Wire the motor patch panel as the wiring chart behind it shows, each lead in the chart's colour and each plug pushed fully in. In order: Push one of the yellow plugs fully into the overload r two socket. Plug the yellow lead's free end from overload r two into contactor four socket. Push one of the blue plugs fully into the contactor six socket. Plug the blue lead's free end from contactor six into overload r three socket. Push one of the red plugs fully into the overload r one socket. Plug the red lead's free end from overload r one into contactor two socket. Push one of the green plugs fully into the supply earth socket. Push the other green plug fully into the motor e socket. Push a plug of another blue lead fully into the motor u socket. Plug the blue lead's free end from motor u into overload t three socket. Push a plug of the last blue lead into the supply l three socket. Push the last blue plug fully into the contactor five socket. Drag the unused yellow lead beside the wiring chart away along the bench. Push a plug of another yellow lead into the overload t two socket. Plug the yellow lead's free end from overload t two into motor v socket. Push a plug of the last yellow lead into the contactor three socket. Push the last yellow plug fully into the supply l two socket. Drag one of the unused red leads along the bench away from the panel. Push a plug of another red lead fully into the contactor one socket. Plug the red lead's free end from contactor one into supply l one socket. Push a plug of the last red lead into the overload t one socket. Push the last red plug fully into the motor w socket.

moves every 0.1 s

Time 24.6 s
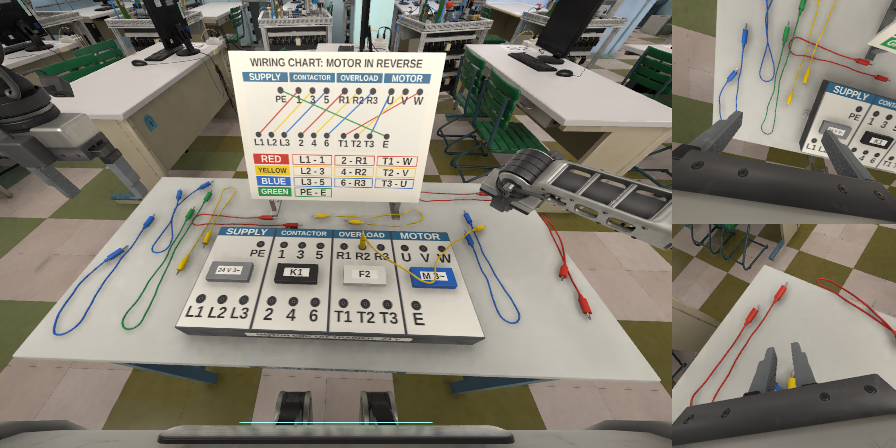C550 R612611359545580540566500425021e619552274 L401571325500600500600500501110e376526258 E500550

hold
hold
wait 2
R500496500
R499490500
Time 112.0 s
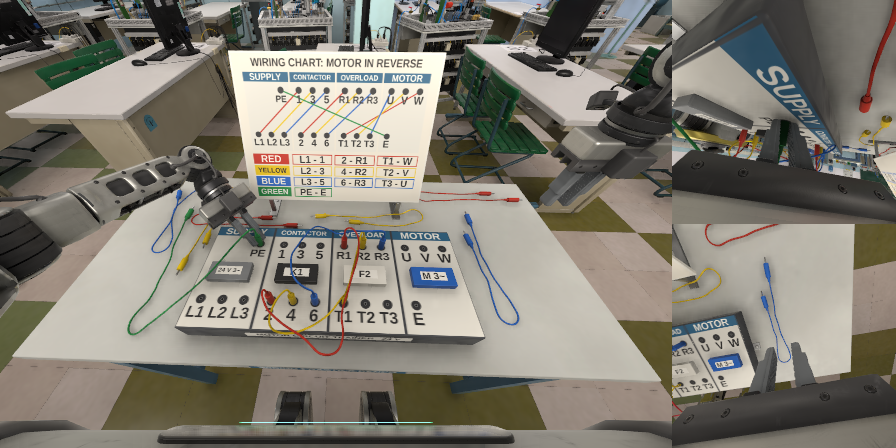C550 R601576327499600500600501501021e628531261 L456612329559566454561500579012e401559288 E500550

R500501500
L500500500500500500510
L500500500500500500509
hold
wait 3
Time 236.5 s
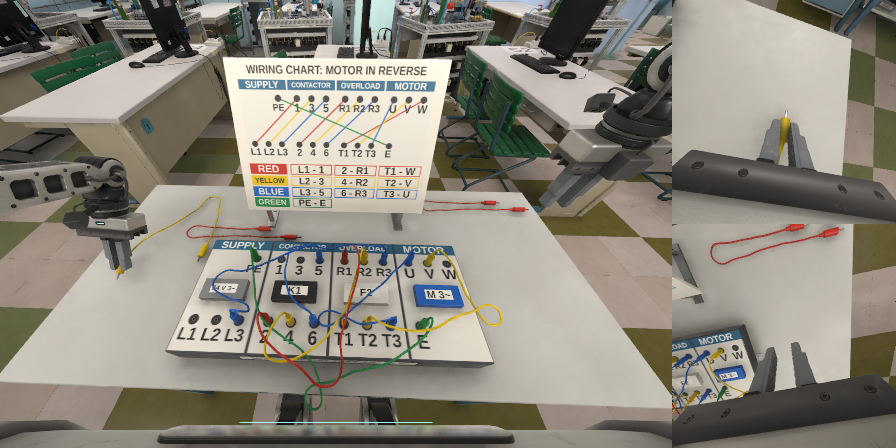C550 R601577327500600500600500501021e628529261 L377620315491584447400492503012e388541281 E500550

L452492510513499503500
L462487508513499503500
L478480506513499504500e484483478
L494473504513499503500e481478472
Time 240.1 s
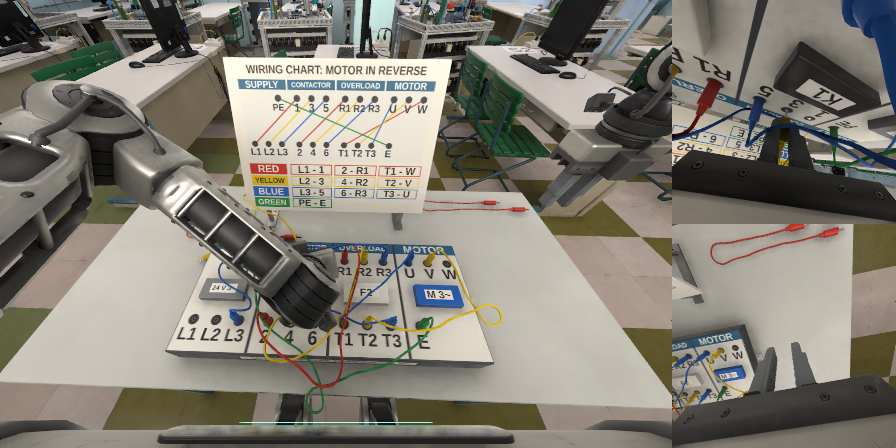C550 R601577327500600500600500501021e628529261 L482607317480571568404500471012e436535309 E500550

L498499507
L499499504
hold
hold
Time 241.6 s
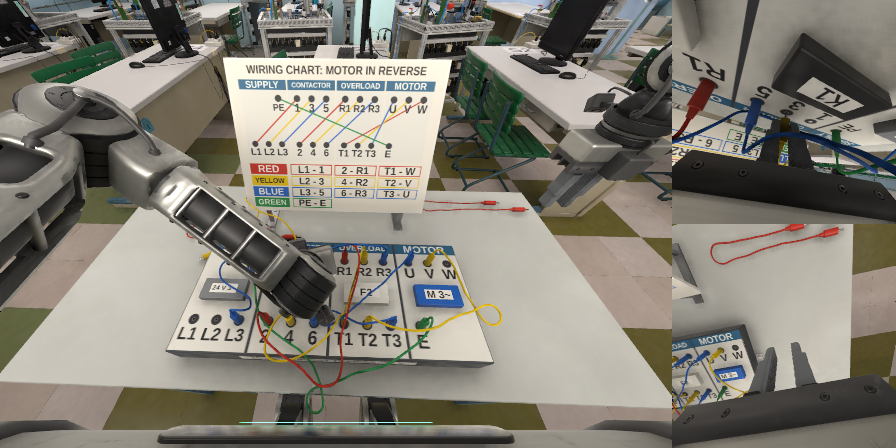C550 R601577327500600500600500501021e628529261 L481609319480572566404500471012e434536309 E500550

L501509500
L501509500
L501509500e503503500
L501511501e502503500
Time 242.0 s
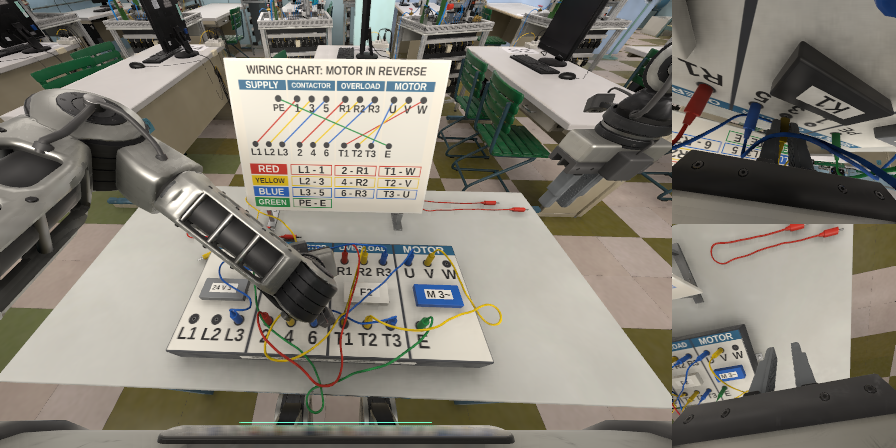C550 R601577327500600500600500501021e628529261 L481611319479571567404500471012e435537309 E500550

L501513501e501504500
L501514501
L501514501
L500516501497501499500
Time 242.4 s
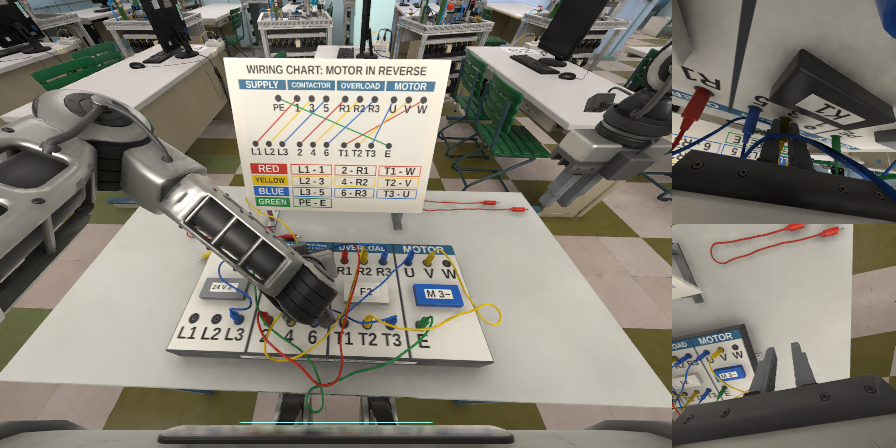C550 R601577328500600500600500501021e628529262 L481612319479570568404500470012e436537310 E500550

L500518501
L500501502500500500500
hold
hold
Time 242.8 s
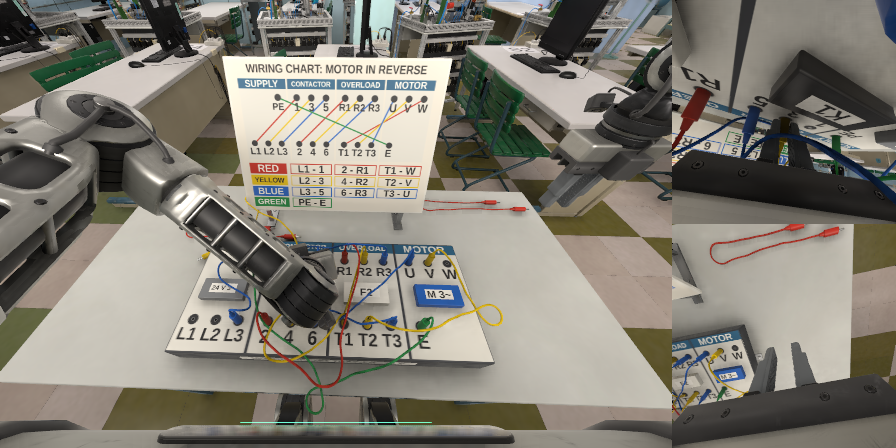C550 R601577327500600499600500501021e628529261 L481611318479570568404500470012e437537309 E500550

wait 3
L500500502
L500499502
hold
hold
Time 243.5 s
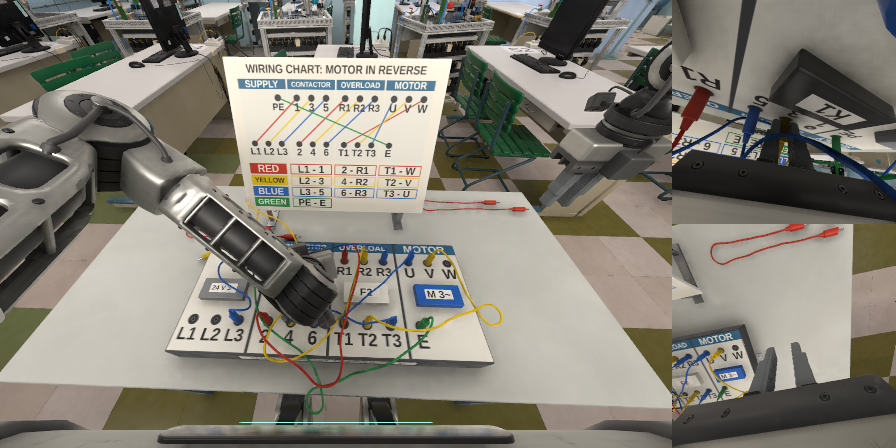C550 R601577327500600500600500501021e628529261 L481612319479571568404500470012e436537309 E500550

L500499502500500500510
L500499502500500500509
hold
hold
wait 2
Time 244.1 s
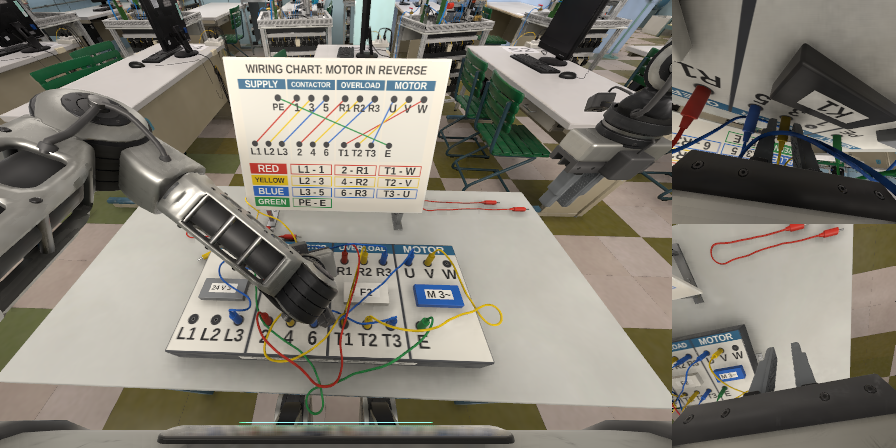C550 R601577327500600500600500501021e628529261 L481611319479571568404500470021e436537309 E500550

L501497497
L502494495
L502488492499501501500
L500481490497501501500
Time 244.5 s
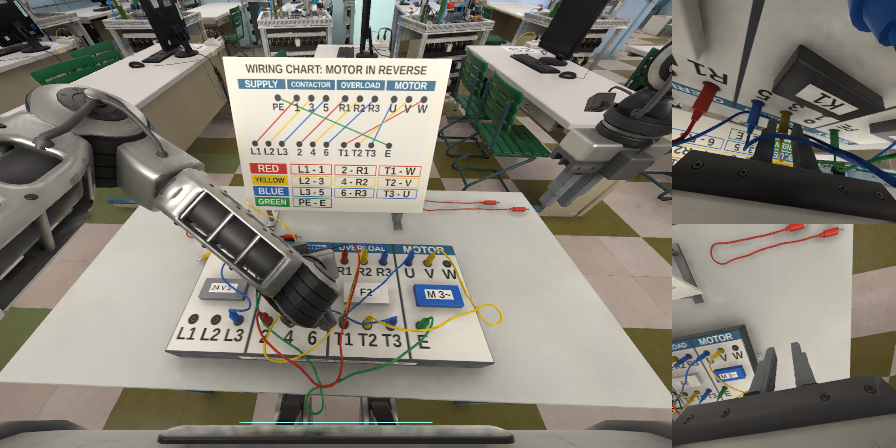C550 R601577327500600500600500501021e628529261 L482608316479571567404499471021e436536309 E500550

L495473490493503502500
L488468493488505504500
L477469500482508506500
L468473506477510506500e444462477
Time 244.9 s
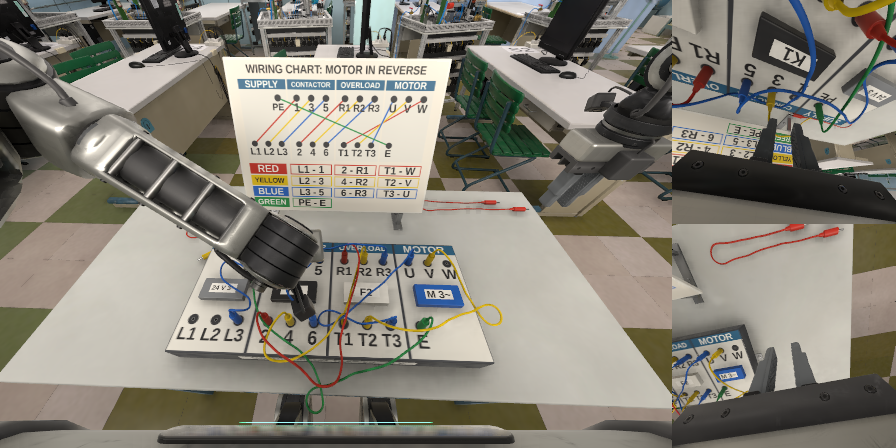C550 R601577327500600500600500501021e628529261 L475595315480582553403488481021e425524306 E500550

L461481511474512505500
L456489514474514504500
L451496515473515503500
L449499516473516502500
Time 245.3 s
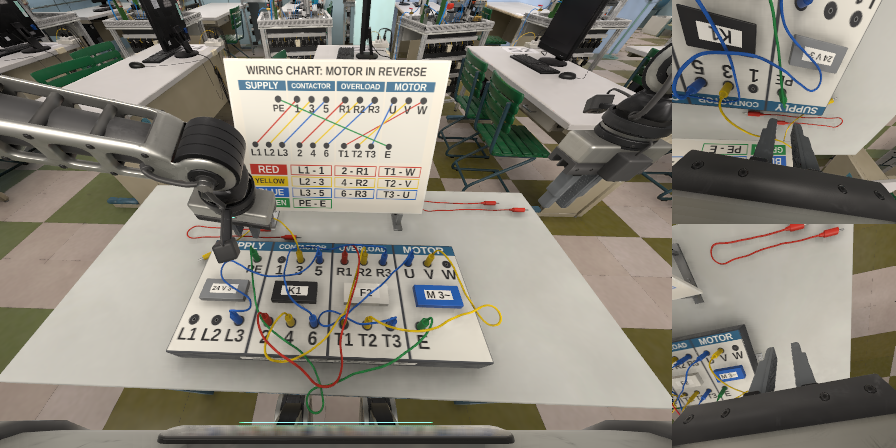C550 R601578327500600500600500501021e628529261 L455591321483596521402481507021e400517292 E500550

L448501516474516500500
L448502516474517498500
L450505514474517496500
L453510514474517495500
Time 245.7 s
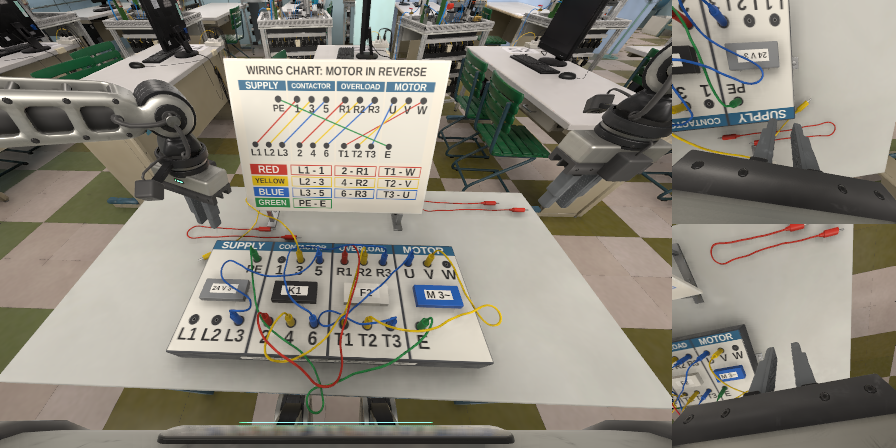C550 R601578327500600500600500501021e628529261 L434593327489598487406494535021e391521284 E500550

L459518512476516494500
L466526510478514493500
L474531507483512494500
L482532505488509495500
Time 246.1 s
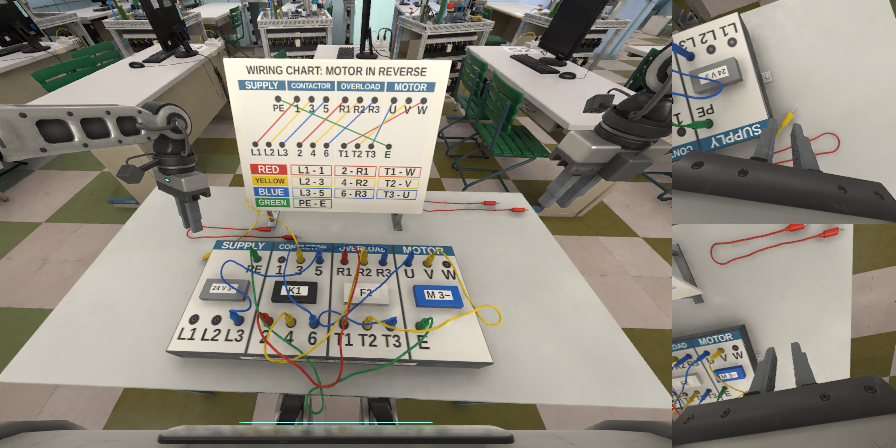C550 R601578327500600500600500501021e628529261 L420604330494591460415516551021e396529289 E500550

L490527503493505497500
L496520502496502499500
L498511501499501500500
L499505500
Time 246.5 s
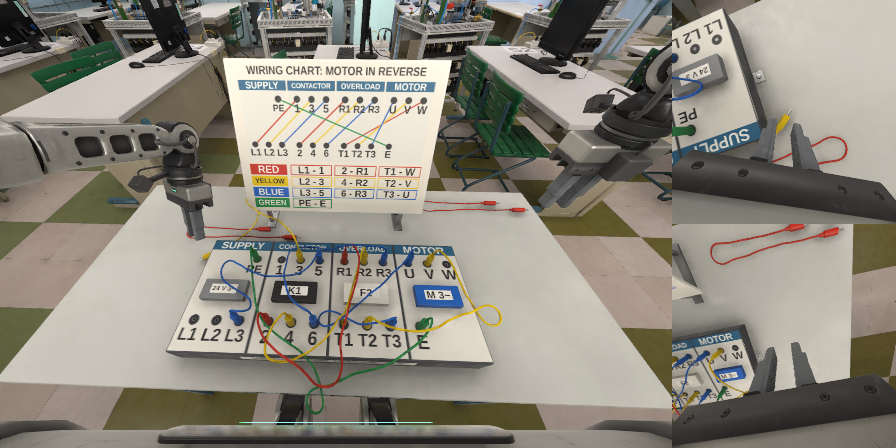C550 R601578327500600500600500501021e628529261 L418611331494589455417521552021e399535293 E500550

hold
L500501500
hold
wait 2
L501505499500502500497
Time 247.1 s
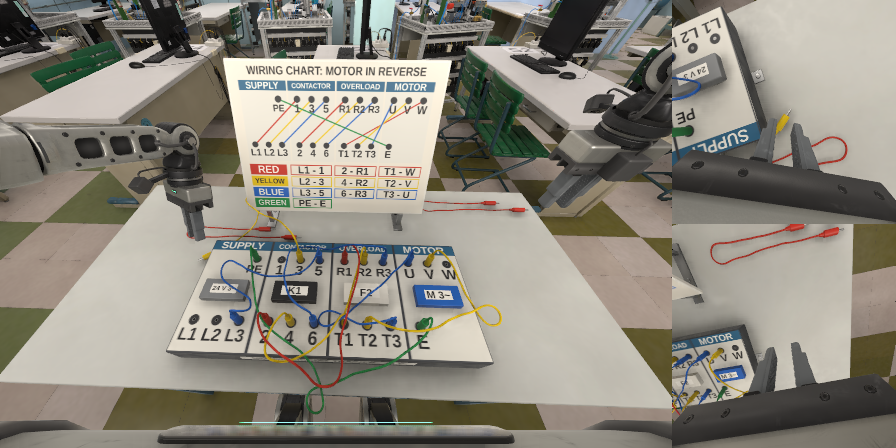C550 R601578327500600500600500501021e628529261 L418611331494589456417521552021e399535293 E500550

L501511498500505500500
L501521495500509500500
L502527494500511500500
L502527495500509500500
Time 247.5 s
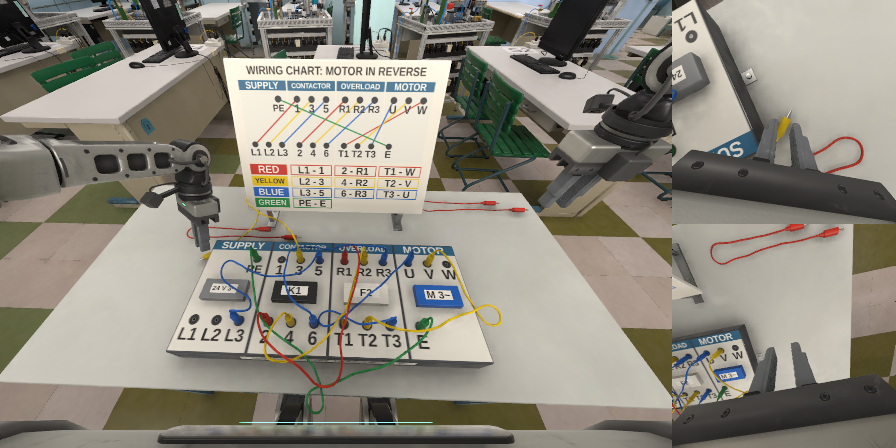C550 R601578327500600500600500501021e628529261 L419621329488589456425521563018e401538293 E500550

L502522498500505500500e506506503
L501514499
R500500500 L501507500
L500503500
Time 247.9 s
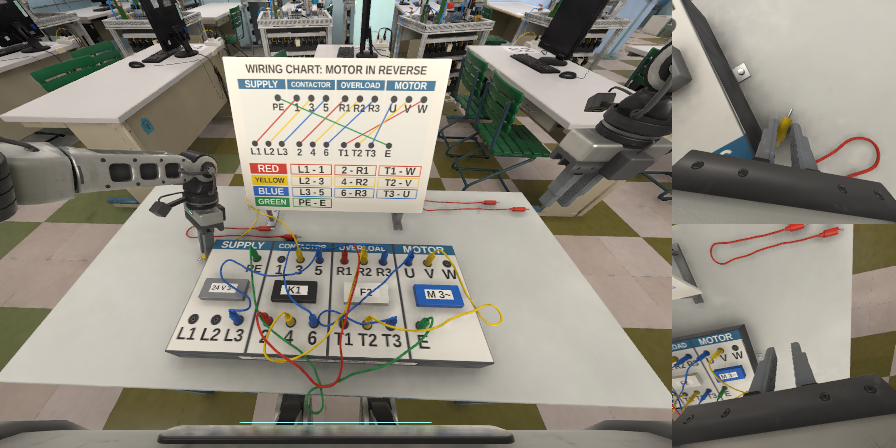C550 R601577327500600500600500501021e628529261 L420625328487589457427521565018e403540295 E500550

L499501500500500500494
hold
hold
hold
L500500500
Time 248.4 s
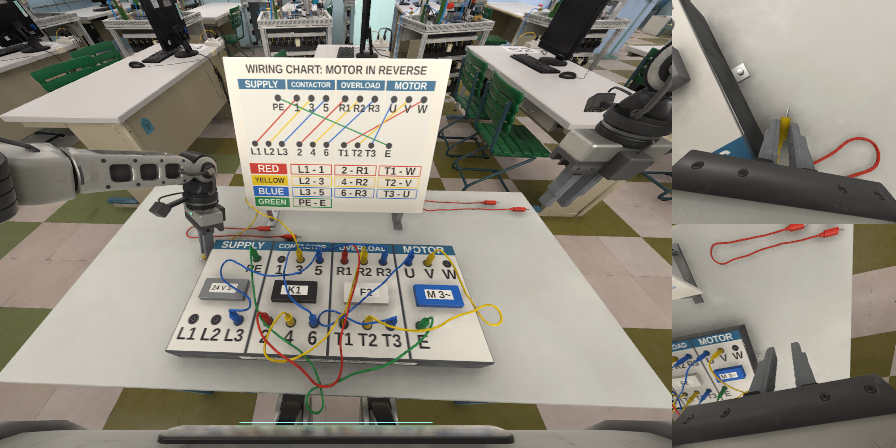C550 R601577327500600500600500501021e628529261 L419626328487589457427521565013e403540295 E500550

L499498500
L497496500500501501500
L491495499499501505500
L483495498497502509500
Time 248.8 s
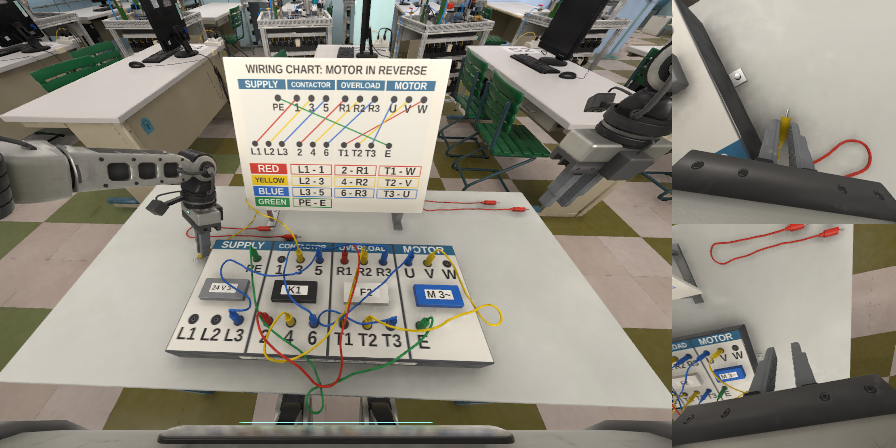C550 R601577327500600500600500501021e628529261 L417624328482588456426518565013e402539295 E500550

L473496498496503513500
L465497497495504517500
L465500497495504518500
L468504497496503516500
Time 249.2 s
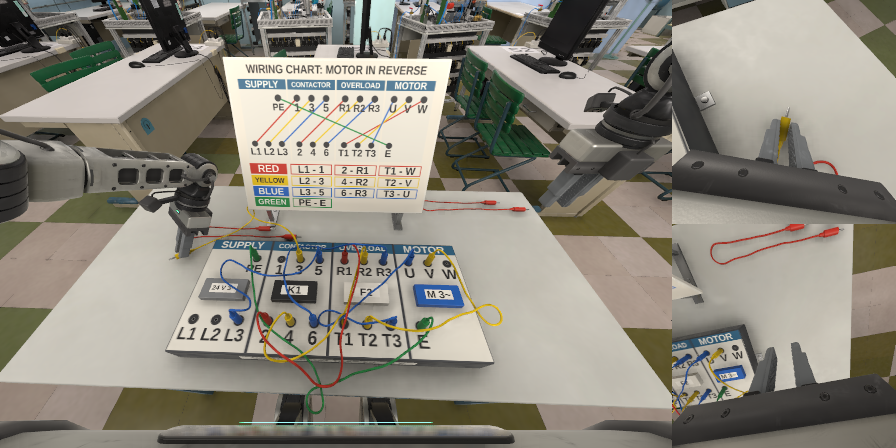C550 R601577327500600500600500501021e628529261 L403624327460578451427506568013e405540297 E500550

L476506498497503512500
L484506499498502508500
L492505499499501504500e502508500
L497504500e499508498
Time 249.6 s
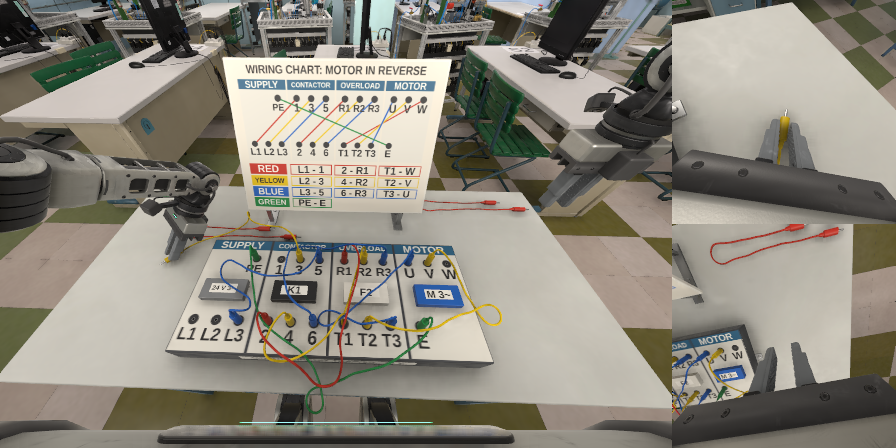C550 R601577327500600500600500501021e628529261 L397625326452572450428500570013e407543298 E500550

L499505499
L499507499
L499506500500500500500
L500504500500500500486
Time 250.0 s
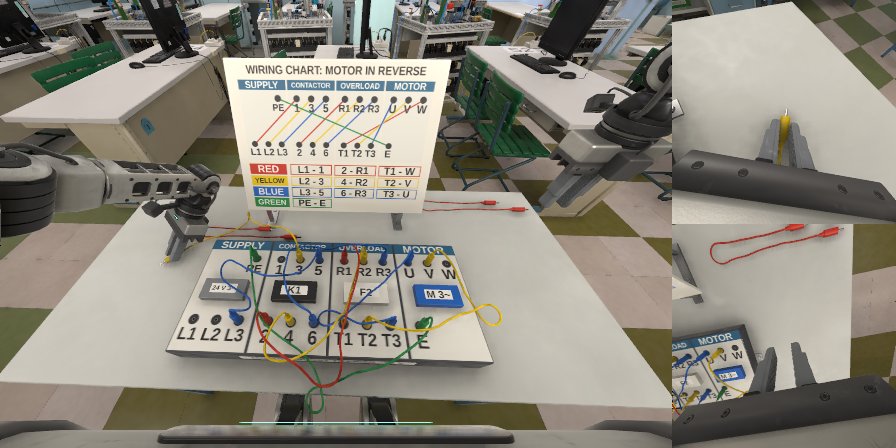C550 R601577327500600500600500501021e628529261 L397626327451572450428500570014e407545298 E500550

hold
hold
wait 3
L500501500
L500497500
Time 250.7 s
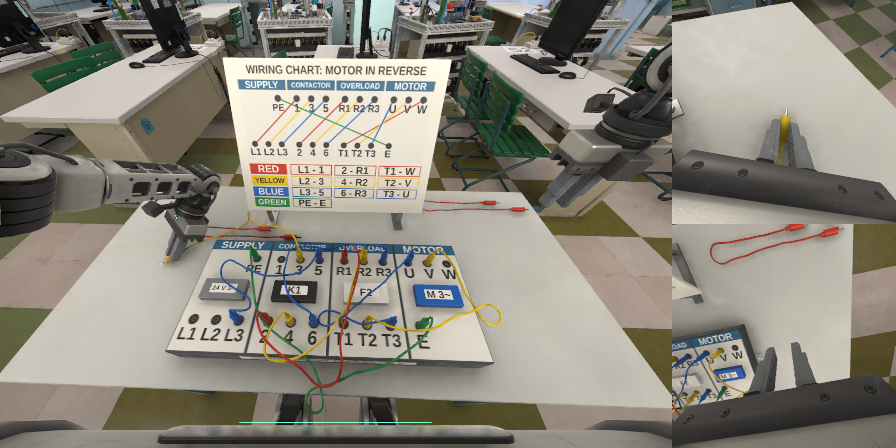C550 R601577327500600500600500501021e628529261 L397626326451572450428500570012e408545298 E500550

L501489498500501497500
L504480496500501495500
L508473493500501490500
L512468490500502484500
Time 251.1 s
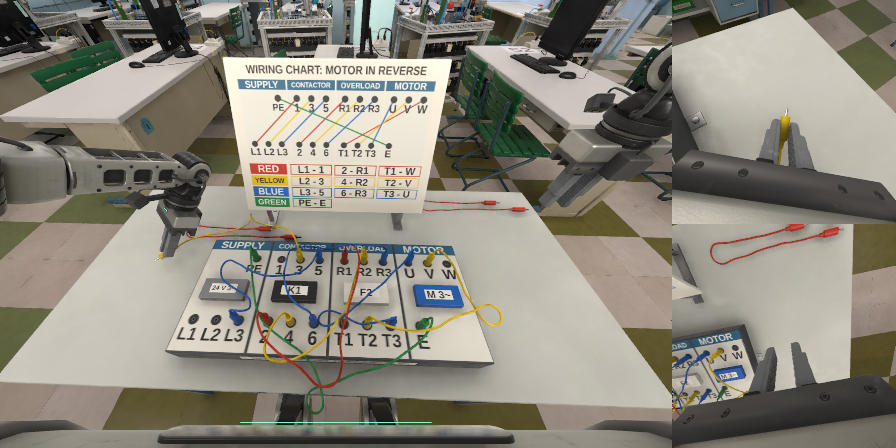C550 R601577327500600500600500501021e628529261 L399619325456575451430505571012e402539294 E500550

L516465487501504478500
L520463483501506474500
L523463481503507472500
L525464480504508470500
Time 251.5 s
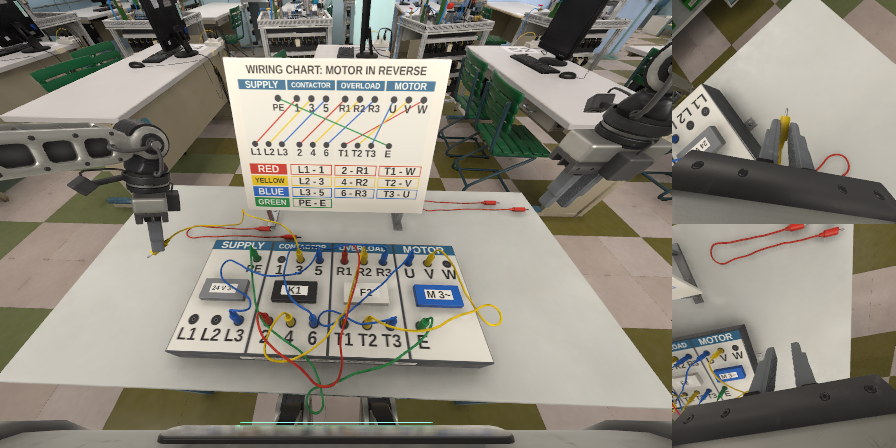C550 R601577327500600500600500501021e628529261 L407604318482588457442526577012e388530281 E500550

L527469477506509469500
L529474475508509470500
L532481473510509471500
L534487471511509471500
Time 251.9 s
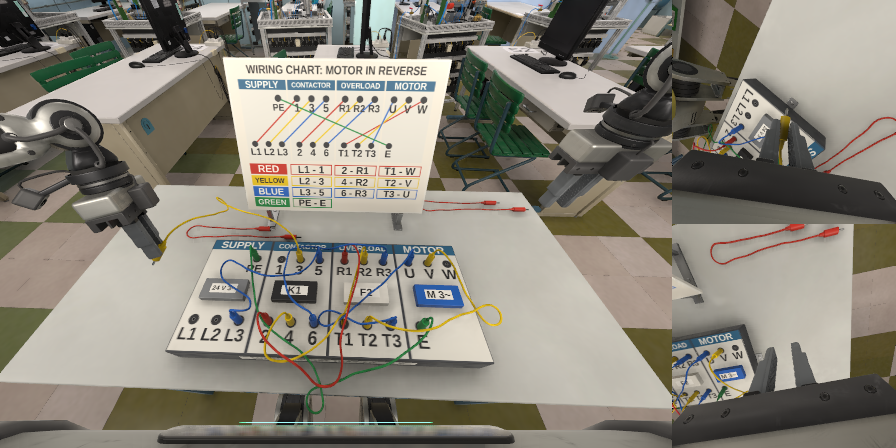C550 R601577327500600500600500501021e628529261 L421592306521593470471535589012e377529262 E500550

L535494468513509472500
L536499467514508473500
L535504469516508474500
L533509472517507475500
